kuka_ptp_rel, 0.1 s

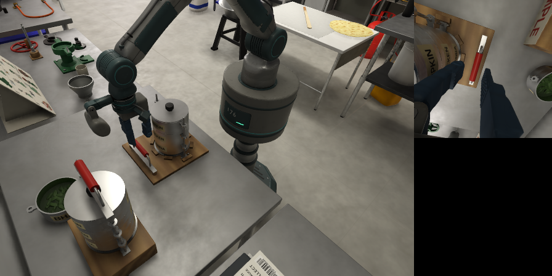R joints 6 40 86 0 54 91, 647 -59 130, -1 1 -100, 99 -12 -1, 39. Torso joints 219. Camera 922 469 707, -54 -45 -71, -67 74 5

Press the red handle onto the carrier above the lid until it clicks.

PTP_REL {A1 0.00, A2 -0.02, A3 0.11, A4 0.00, A5 -0.09, A6 0.00}
